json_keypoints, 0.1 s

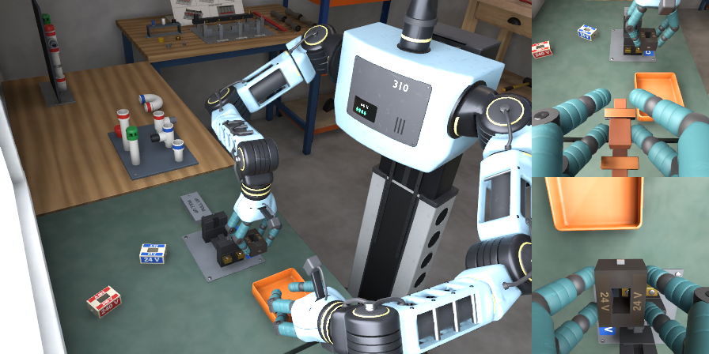R 422 -57 109, -1 -1 -100, 98 -20 0, 34, tips 19 -24 130, 19 25 131, -19 25 131, -19 -24 130. L 537 174 208, -16 -80 -57, -98 20 0, 15, tips 19 15 131, 19 -16 131, -19 -16 131, -19 16 131. Base. Camera 917 518 815, -55 -61 -58, -76 64 5
{"right": {"points": [422.2, -56.2, 229.4, 395.3, -52.0, 109.5, 447.9, -62.6, 109.3], "thumb": [18.6, -24.4, 130.2], "index": [18.6, 25.5, 130.6], "middle": [-18.6, 25.4, 130.6], "ring": [-18.6, -24.4, 130.4]}, "left": {"points": [556.8, 269.9, 277.3, 520.2, 177.0, 208.5, 554.2, 170.2, 208.4], "thumb": [18.6, 15.2, 131.0], "index": [18.6, -15.7, 130.9], "middle": [-18.6, -16.1, 131.5], "ring": [-18.6, 15.9, 131.5]}, "base": [0.0, 0.0, 0.000]}

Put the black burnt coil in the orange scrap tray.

{"right": {"points": [417.5, 12.4, 207.2, 398.6, 16.0, 87.2, 436.2, 8.4, 87.2], "thumb": [18.6, -6.3, 124.2], "index": [18.6, -4.5, 118.6], "middle": [-18.6, -5.1, 118.0], "ring": [-18.6, 4.1, 118.8]}, "left": {"points": [556.6, 270.0, 277.4, 520.0, 177.1, 208.7, 554.1, 170.2, 208.6], "thumb": [18.6, 15.0, 131.0], "index": [18.6, -16.0, 131.4], "middle": [-18.6, -8.2, 129.1], "ring": [-18.6, 8.4, 128.3]}}
